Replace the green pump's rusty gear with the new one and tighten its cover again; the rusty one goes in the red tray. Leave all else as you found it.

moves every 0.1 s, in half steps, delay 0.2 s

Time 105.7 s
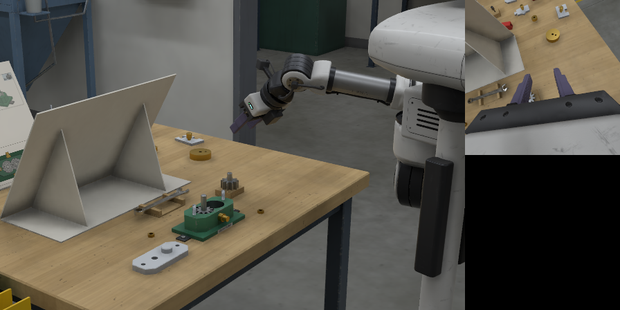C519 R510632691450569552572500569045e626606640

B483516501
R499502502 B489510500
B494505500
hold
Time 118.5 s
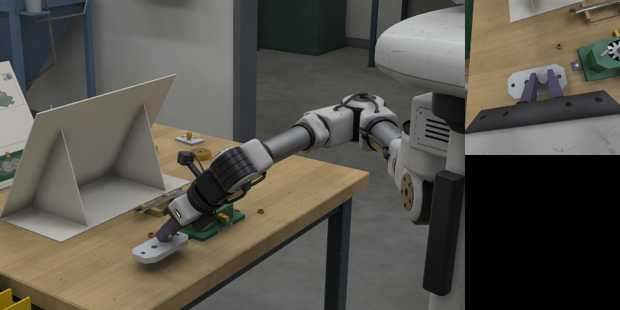C519 R472653595444572541559500581021e571608632

R530434555
R541462576e592488506
R545484588e601500503
R547496592
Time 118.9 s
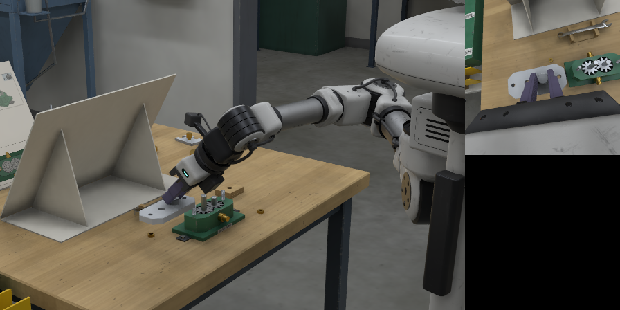C519 R476637603444572541559500581021e579600632

R547500592
R547500592
R547500589
R538504572
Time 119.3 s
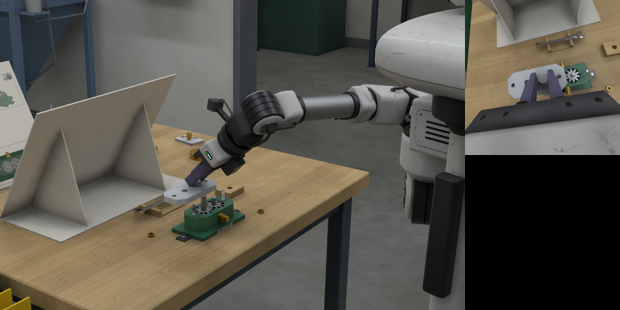C519 R486637622444572540559500581021e600602632

R529512553
R516518528
R505518510
R500510500
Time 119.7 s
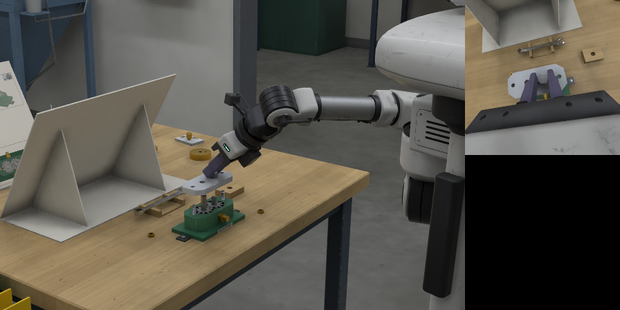C519 R494639635444572540559500581021e614606629

hold
hold
R500500500
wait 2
R501504498
R501510498
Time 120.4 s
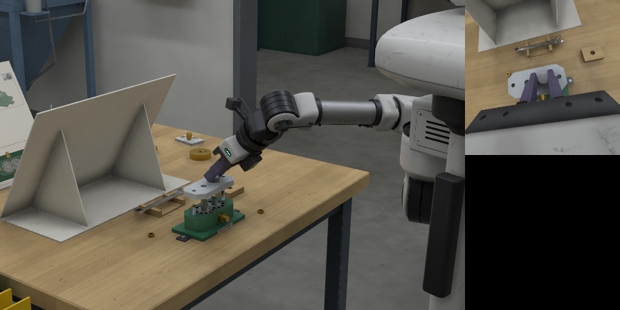C519 R494641636444572541559500581021e615608629

R500512500
R500512500
hold
hold
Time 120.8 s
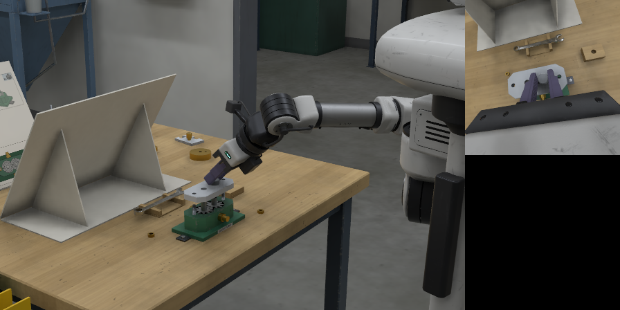C519 R494643636444572541559500581021e615609629

hold
R500508500
R500518500
R500522500
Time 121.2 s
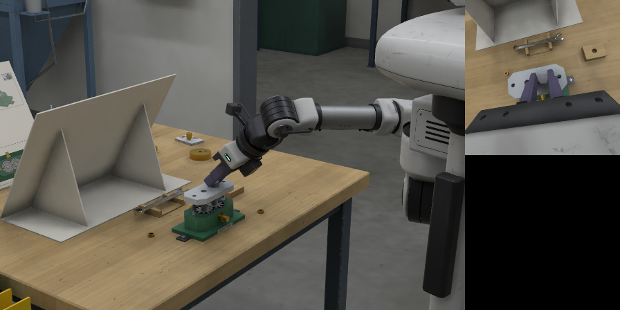C519 R494644636444572541559500581021e615609629

R500522500
R501522498
R501522498
R502512501
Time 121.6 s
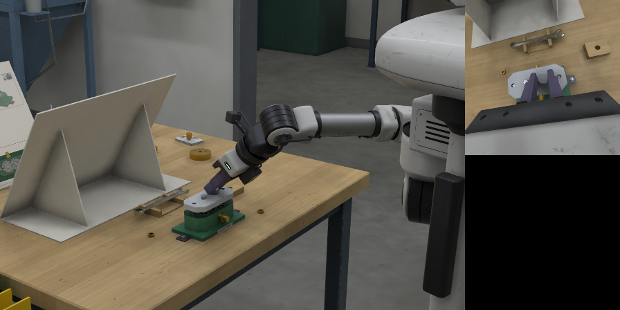C519 R494649636444572541559500581021e615612629

hold
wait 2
R500500500500500500510
R500500500500500500507
hold
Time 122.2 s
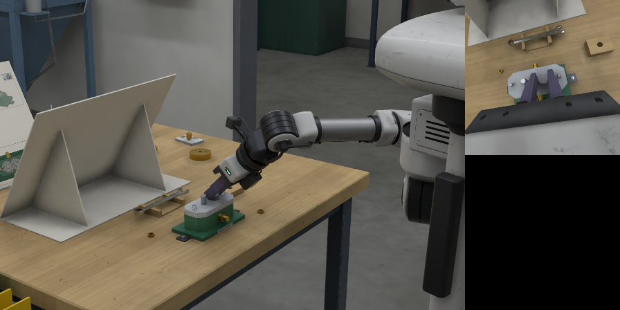C519 R494651636444572541559500581021e615614629

hold
hold
hold
R499486497499494497500e502482501
R499460495495482492500
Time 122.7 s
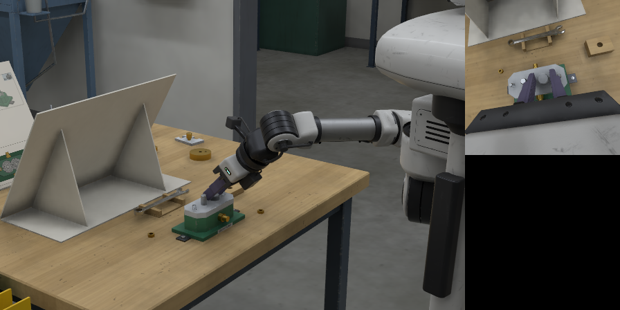C519 R494651636444572541559500581028e615614629

R482452484491464483497
R456472469488446474500
R433492457489436468500
R426504453493432465500
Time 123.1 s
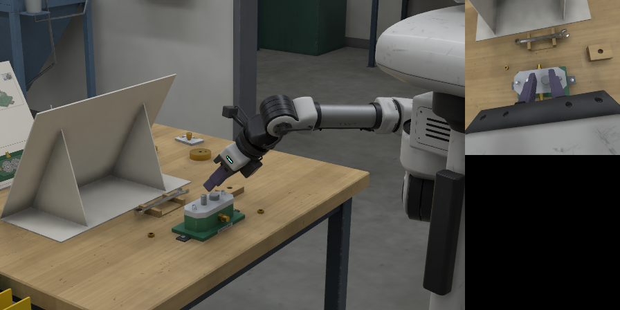C519 R493645634444577531548499588025e615607629

R426506453496432465500e370486510
R426508453500432465500e357490500
R428510457506432464500e357488489
R434514462512432465500
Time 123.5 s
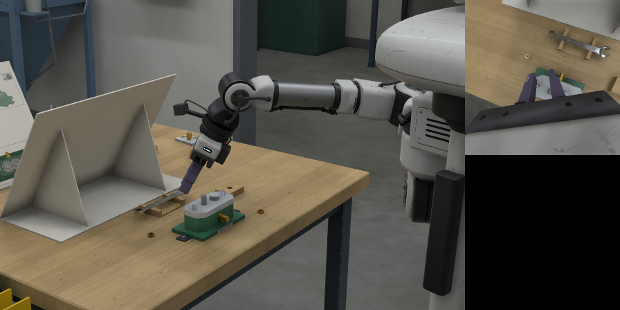C519 R478645625458591501502500600025e592601633

R451528473515432467500
R472552485518434471500
R489560496517444475500
R499554502515458483500
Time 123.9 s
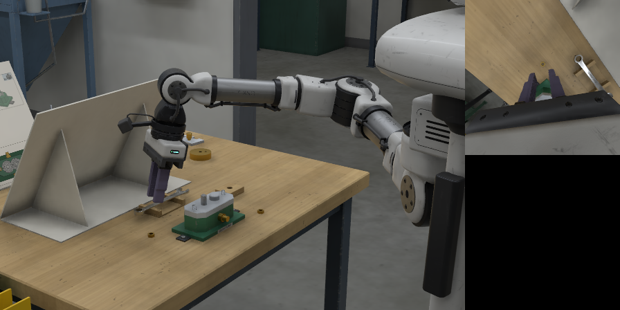C519 R465648618485599492454500589025e563599629

R501540503510476492500
R502530501504490498500
R502518501
R502508501
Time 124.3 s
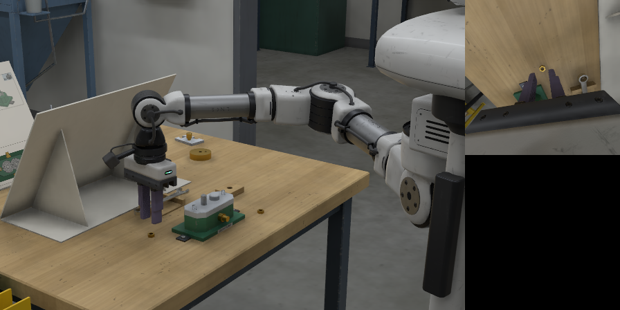C519 R463659617500600499428501570025e553601626

hold
hold
R498510499
R498518496
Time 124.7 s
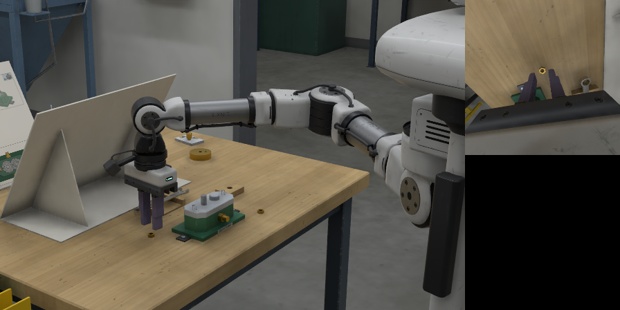C519 R464661617500600499427500569025e553602626

R499522497
R500518500
R500516500
R500514500
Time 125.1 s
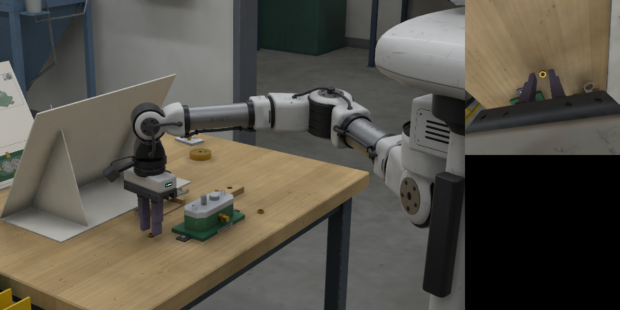C519 R463665617500600499427500569025e553604626

hold
hold
R500502500
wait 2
R500500500
R502498501500500500475
